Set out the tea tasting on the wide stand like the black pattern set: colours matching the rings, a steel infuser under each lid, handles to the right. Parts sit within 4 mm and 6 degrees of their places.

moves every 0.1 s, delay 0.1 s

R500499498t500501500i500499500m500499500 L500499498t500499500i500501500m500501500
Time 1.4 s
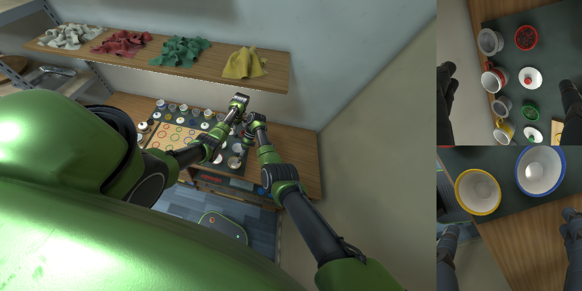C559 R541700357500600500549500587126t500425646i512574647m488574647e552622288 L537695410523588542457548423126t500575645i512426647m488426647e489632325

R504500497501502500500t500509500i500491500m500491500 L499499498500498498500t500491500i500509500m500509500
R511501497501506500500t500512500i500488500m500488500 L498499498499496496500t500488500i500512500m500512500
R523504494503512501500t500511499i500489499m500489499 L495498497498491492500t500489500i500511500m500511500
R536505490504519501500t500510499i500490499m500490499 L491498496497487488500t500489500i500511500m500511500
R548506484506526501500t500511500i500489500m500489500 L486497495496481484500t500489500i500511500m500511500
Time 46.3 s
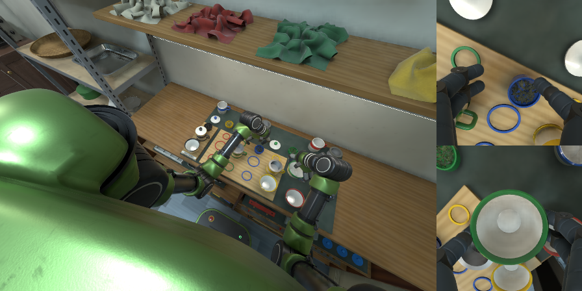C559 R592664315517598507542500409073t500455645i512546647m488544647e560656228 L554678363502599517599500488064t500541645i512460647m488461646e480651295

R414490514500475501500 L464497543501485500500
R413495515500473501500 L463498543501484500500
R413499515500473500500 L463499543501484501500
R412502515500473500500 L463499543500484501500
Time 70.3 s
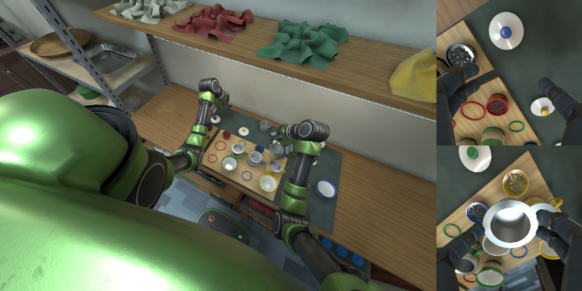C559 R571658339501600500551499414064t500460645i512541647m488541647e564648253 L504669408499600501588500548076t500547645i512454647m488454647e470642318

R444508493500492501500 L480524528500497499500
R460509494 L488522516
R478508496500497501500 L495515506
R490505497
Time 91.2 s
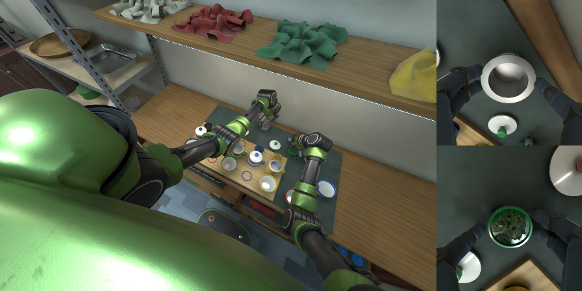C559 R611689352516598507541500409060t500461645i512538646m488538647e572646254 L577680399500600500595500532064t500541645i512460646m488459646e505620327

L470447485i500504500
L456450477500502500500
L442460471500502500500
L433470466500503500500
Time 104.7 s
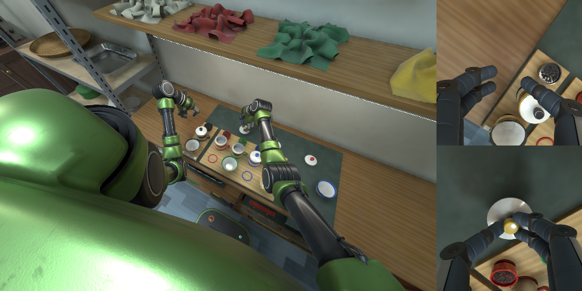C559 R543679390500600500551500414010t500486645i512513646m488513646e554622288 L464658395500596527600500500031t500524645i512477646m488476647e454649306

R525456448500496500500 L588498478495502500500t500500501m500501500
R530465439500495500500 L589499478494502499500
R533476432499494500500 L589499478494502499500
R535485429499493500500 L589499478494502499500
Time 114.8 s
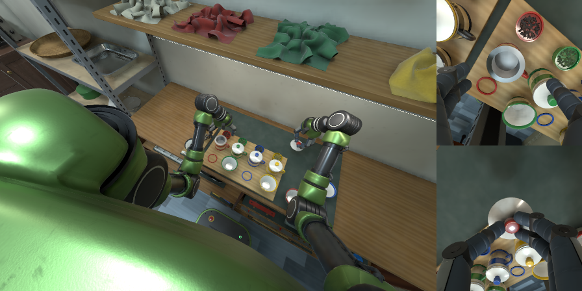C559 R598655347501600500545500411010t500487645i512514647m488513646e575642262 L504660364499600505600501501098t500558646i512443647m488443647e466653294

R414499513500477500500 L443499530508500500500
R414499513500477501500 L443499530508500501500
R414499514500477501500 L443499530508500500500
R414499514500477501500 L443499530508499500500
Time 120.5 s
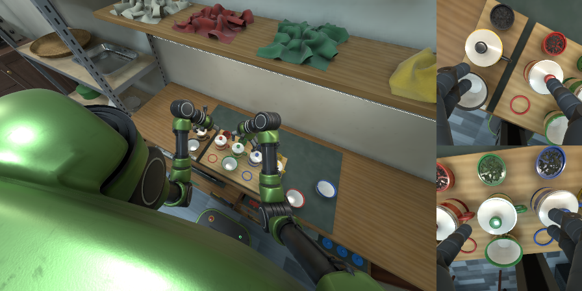C559 R537661347504600503585498447098t500442645i512557647m488557646e552645261 L489658365505596528598500482098t500558646i512443647m488443647e460656284

R581500457503523498500 L569500446496512501500
R580500457503523497500 L570500446497512500500
R580500457502524497500 L569500446497512500500
R580499458502524497500 L569500446498512500500
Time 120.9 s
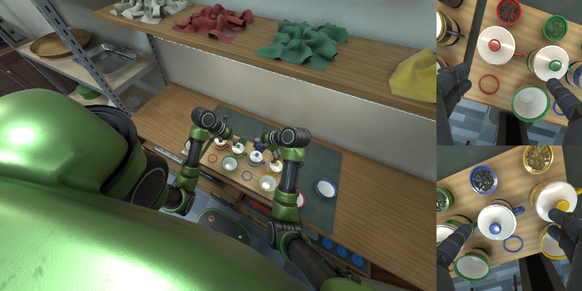C559 R562661334507600505570499428098t500442645i512557647m488557646e559651248 L510658348507597524595501470098t500558646i512443647m488443647e462656278

R580500458502524497500 L569499447498512500500
R580500458502524497500 L570499447498512500500
R580500458502523497500 L570499447497512500500
R580500458502522497500 L570499446497511500500
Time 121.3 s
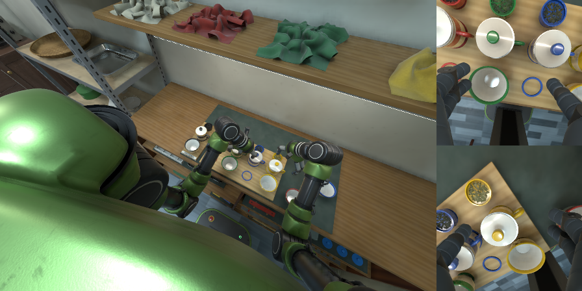C559 R587661321510599505549499413098t500442645i512557647m488557646e562654238 L532658332509597521591501458098t500558646i512443647m488443647e464656277

R580501458501521497500 L570500446497511500500
R580504458501520497500 L570500446498511500500
R579507458501519497500 L570500446498511500500
R575514461501517497500 L570501446498510500500
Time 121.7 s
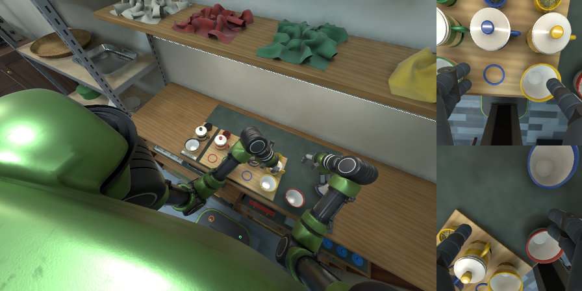C559 R612662308514599504528500404098t500442645i512557647m488557646e565655232 L553658315510598518585501447098t500558646i512443647m488443647e472655279

R567520464500514497500 L570503447498510500500
R550525473500510497500 L570507447498509500500
R532525482500506498500 L568513448499508500500
R516518491 L562522452499507500500
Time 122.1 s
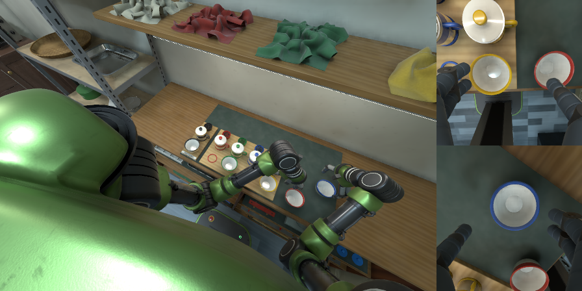C558 R632668298516599502513500401098t500442645i512557647m488557646e568655229 L575659298511598515579501439098t500558646i512443647m488443647e485652280

R506510496 L553530459499506500500
L537533472
L522531484
L510522493
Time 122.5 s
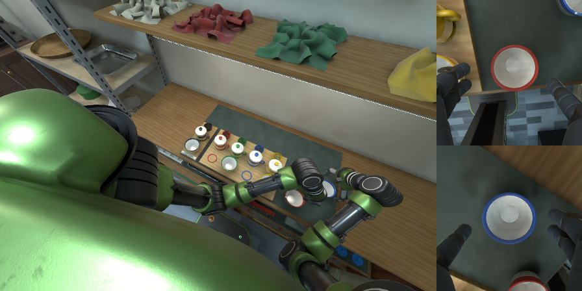C558 R635672296517599502512500401098t500442645i512557647m488557646e568655228 L591668286510599514575501434098t500558646i512443647m488443647e494649277

R498499500
hold
hold
hold
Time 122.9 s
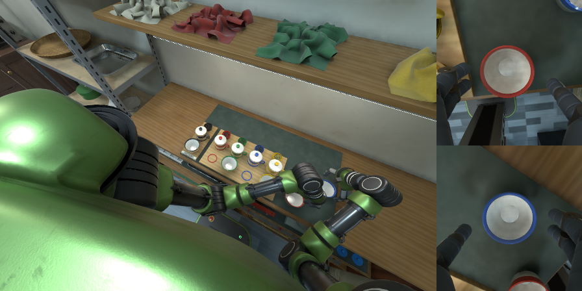C558 R635672296517599502512500401098t500442645i512557647m488557646e568655228 L593672285511598513575500434098t500558646i512443647m488443647e494649276

hold
hold
R498499500 L498499501
R497499501 L497499501
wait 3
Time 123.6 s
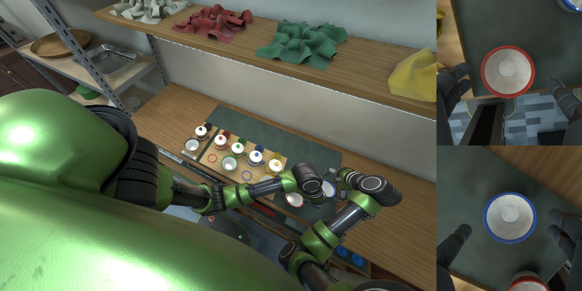C558 R634672297517599502512500401098t500442645i512557647m488557646e567655228 L593673285511598513575500434098t500558646i512443647m488443647e494649276

hold
R499508500t500503500i500498500m500498500 L499508500
R499518500t500507501i500496501m500495501 L499518500t500496500i500503500m500503500
R498527500t500502500i500499500m500498500 L499527500t500501500i500499500m500500499
R498530499t500505500i500496500m500496500 L498531500t500497500i500503500m500503500
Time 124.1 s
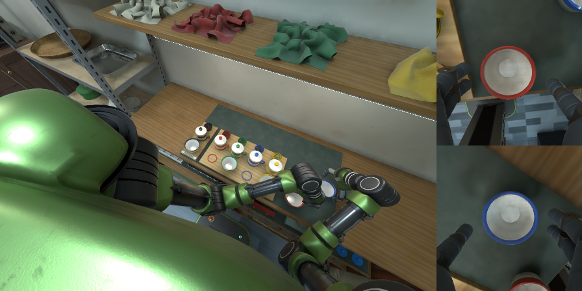C558 R634674297517599502512500401094t500445645i512555647m488556647e567655227 L593674285511598513575500434097t500557646i512443647m488443647e493650276

R498528499t500499500i500499500m500499500 L498528500t500499500
R499523499 L498524500t500498500i500502500
R499515500i500501500m500501500
L499508499t500498500i500502500m500502500
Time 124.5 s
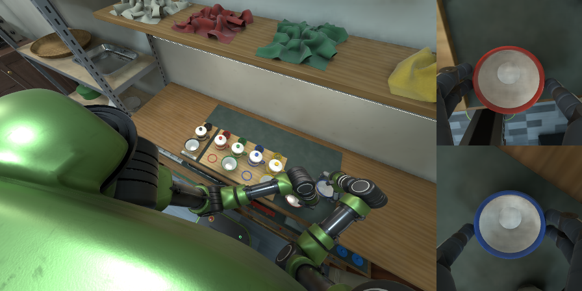C558 R634683297517599502512500401090t500446646i512553647m488553647e564656225 L593683285511598513575500434093t500556646i512446647m488446647e491651276

Lt500501500i500499500m500499500
Lt500497500i500502500m500502500
Lt500500499i500500499m500499500
hold
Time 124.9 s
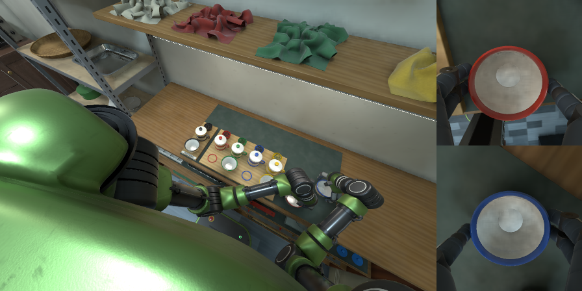C558 R634685297517599502512500401091t500445646i512554647m488554647e564656225 L593686285511598513575500434091t500554646i512447647m488447647e490651276

Rt500504500i500496500m500496500 Lt500497500i500503500m500504500
R499499499m500495500 L498499500500501500500t500494500i500506500
Rt500505500i500495500m500495500
Rt500505500i500495500m500495500 Lt500495500i500505500m500505500
Rt500505500i500495500m500495500 L499498499t500495500i500506500
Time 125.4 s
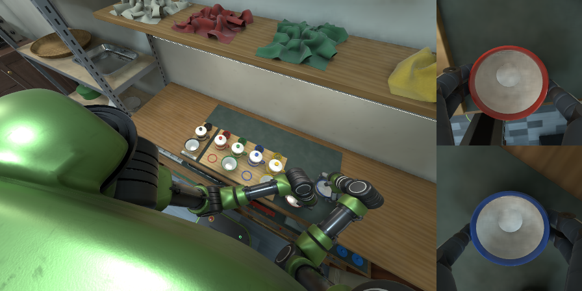C558 R634685297517599502512500401082t500450646i512549647m488549647e564656225 L592686285511598513575500433081t500549645i512452646m488450647e490651276

Rt500505500i500495500m500495500 Lt500495500m500505500
Rt500505500i500495500m500495500 Lt500499500i500501500m500505500
Rt500501500i500500499m500499500 Lt500501500m500505500
R498497499t500505500i500496500m500496500 L499498500t500497500i500502500m500501500
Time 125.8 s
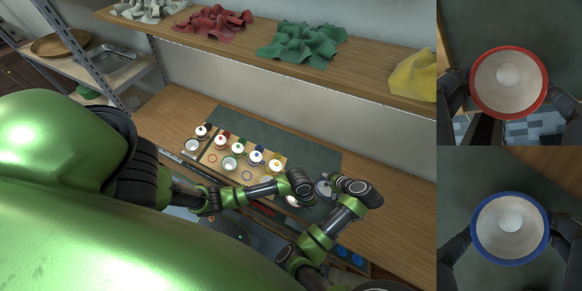C558 R634685297517599502512500401075t500454646i512545647m488545647e564656225 L593685285511599513574500433075t500547645i512454646m488455647e490651276

R498491499t500510499i500492500m500492500 L498490500t500491500i500506500m500504500
R497482500t500514499i500489500m500489500 L497479501500499499500t500485499i500510500m500507500
R494469501 L491462504500498499500t500485498i500512499m500510499
R488457502t500514499i500487499m500487499 L482449509500496500500t500486498i500513499m500512499
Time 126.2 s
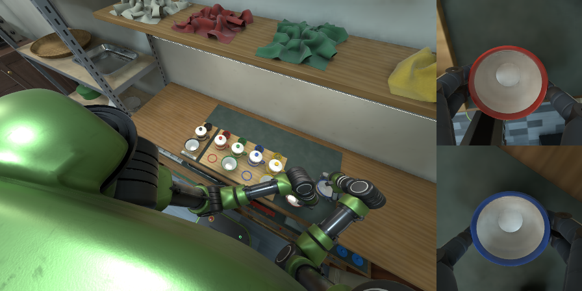C558 R634683297517598502512500401072t500456645i512545647m488545647e564656225 L592682285512598513575500433073t500544645i512454646m488455647e490651276

R474450505500499500500 L467445517500493500500i500514499
R460448508500498500500 L452448526500489500500t500487499
R445455510500496500500 L439459533500485500500
R435464512500495500500 L431470538500482501500
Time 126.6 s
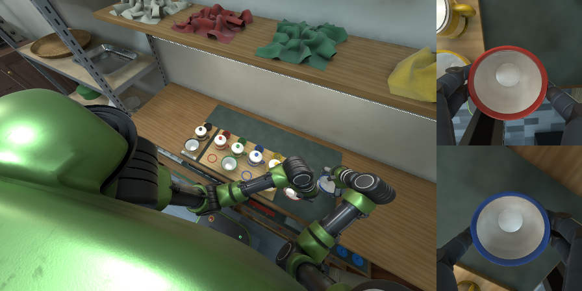C558 R626668298517598503513500401072t500456645i512545647m488544647e565656227 L582666291511598514580499440072t500544645i512454646m488455647e488651277

R429475513500493500500 L426481540500479501500
R427483514500493500500 L425489540500477501500
R426490514500492501500 L424495541500475501500
R425495514500492501500 L425498541500474501500
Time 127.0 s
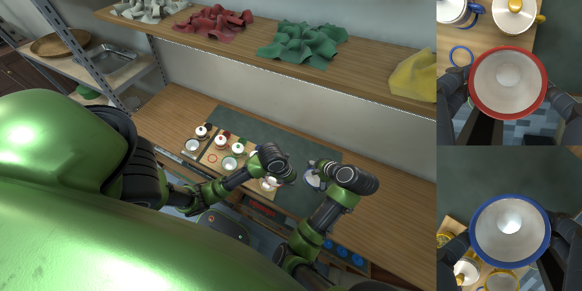C559 R605660303518598504520500402070t500457645i512543647m488544647e561656226 L561660303508598515591499458072t500544645i512454646m488455647e477655277

R425497514500492501500 L425499541501473501500
R424499514500492500500 L425500541501473501500
R425500514500492500500 L424500541501473501500
R425502513500492501500 L424501541500474501500
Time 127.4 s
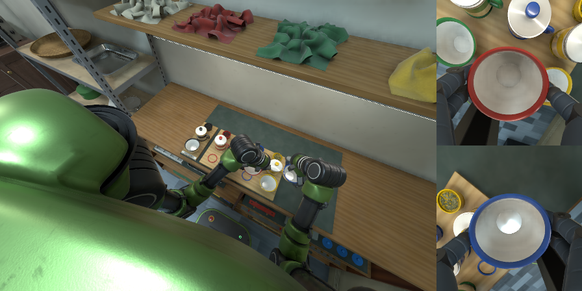C559 R582660308517598505528500404070t500457645i512543647m488544647e557657223 L538660317503599517599500485071t500543645i512456646m488456647e463657273

R426505513500492501500 L425503541500475501500
R426510513500492501500 L426507541500476501500
R428517513500493501500 L427514540501478501500
R432525512501494501500 L429522539501480501500
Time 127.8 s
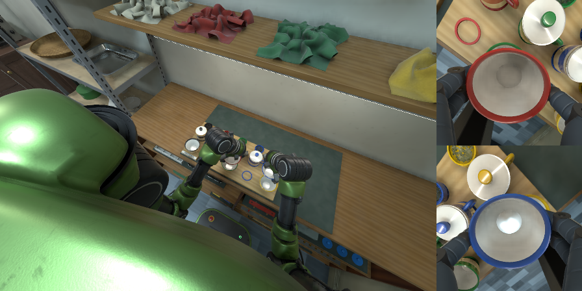C559 R559662312517598506536499407070t500457645i512543647m488544647e555657222 L515661330498599516599500512069t500543645i512457646m488457647e455657266

R444534510501495501500 L437533534501484501500
R457540507 L448542528501487501500
R473538504500498500500 L465543518
R486531502 L480537510
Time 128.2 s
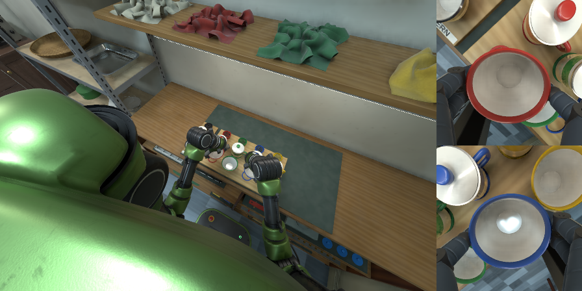C559 R542672316516598507541500409070t500457645i512543647m488544647e554657221 L496671341495599516596500529069t500543645i512457646m488457647e453656257

R494519500 L491524504
R498510499 L496513501
L499505499500499500500
hold
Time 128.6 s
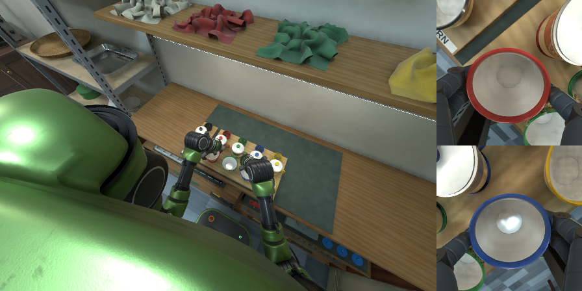C559 R539679316516598507541500409070t500457645i512543647m488544647e554657219 L493679343494598516595500531069t500543645i512457646m488457647e452655252

hold
L500499499
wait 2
R501499498
L501499498
hold
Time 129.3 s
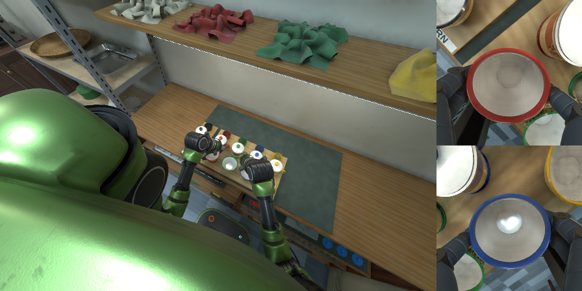C559 R539679316516598507541500409070t500457645i512543647m488544647e554657218 L493679343494599516595500532069t500543645i512457646m488457647e452655252

hold
hold
hold
R501500499498500501500 L500500500498500501500
R501501500496500501500 L500501500495500501500
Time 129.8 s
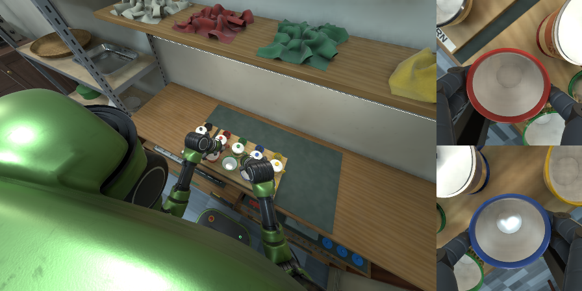C559 R540679316516598507541500409070t500457645i512543647m488544647e554657218 L493679342494599516595500532069t500543645i512457646m488457647e452655252

R501502500495500501500 L500502500493500502500
R501504501495500501500 L499504500493500501500
R501506500 L499506500
R500507499 L500508499
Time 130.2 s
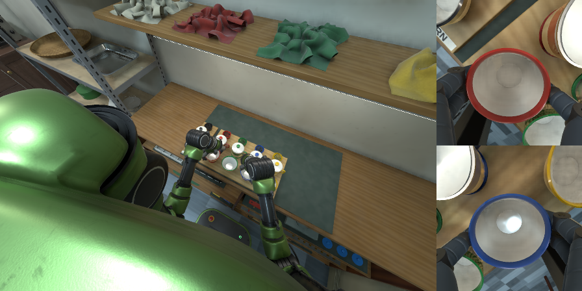C559 R540680316515599502541496409070t500457645i512543647m488544647e554657220 L493680342493599509595504532069t500543645i512457646m488457647e453655256

R500508498 L500509499
R500508498 L500510498
R500506499 L500507499
hold
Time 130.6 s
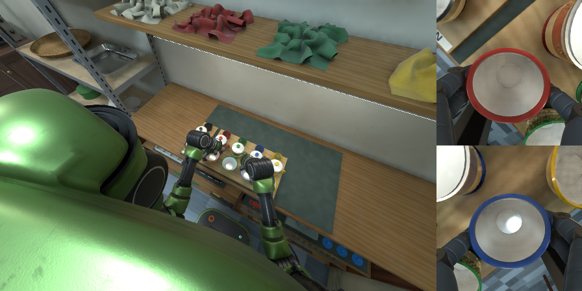C559 R540682316514599501541495409070t500457645i512543647m488544647e554657220 L493683343493599508595504532069t500543645i512457646m488457647e453656256

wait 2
Rt500510499i500492499m500491499 Lt500490500i500508500m500507500
Rt500503500i500497500m500497500 L500500499500501500500t500497500i500503500m500502500
Rt500499500i500501500m500501500 Lt500501500i500499500m500499500
Rt500498500i500502500m500502500 L500500499500500500500t500502500i500498500m500498500
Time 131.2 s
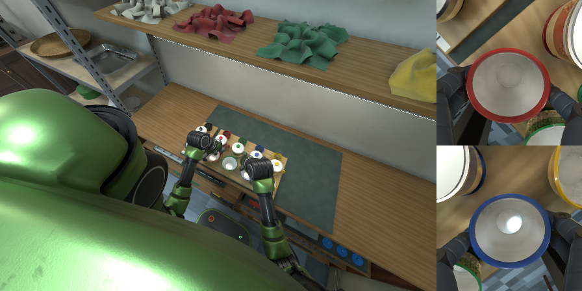C558 R540683317514599501541495409071t500456645i512544646m488544647e554657220 L493684343493599508595504531070t500543645i512456646m488456647e453655256

Rt500497500i500503500m500503500 Lt500503500i500497500m500497500
R500498499t500496500i500504500m500504500 L500498499t500504500i500496500m500496500
R500490499t500488500i500511500m500511500 L500494499t500512500i500489500m500489500
R500478499i500511500 L500487499t500512500i500490500m500489500
R504458499 L500477499
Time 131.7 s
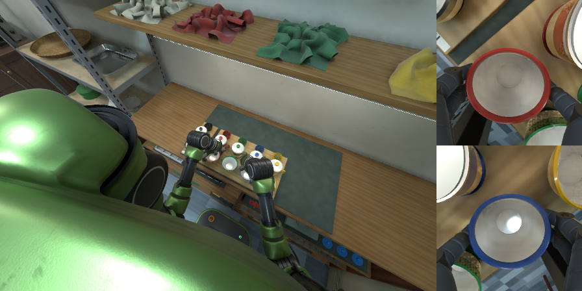C559 R540683316514599501541495409083t500450645i512549647m488550647e554657220 L493683343493599508595504531082t500550645i512450647m488451647e453655256

R510442499i500503500 L500468499m500497500
R527435498500499499500 L500457501
R545437497501498499500 L501449505501501500500
R564448496501496498500 L503445512501503501500
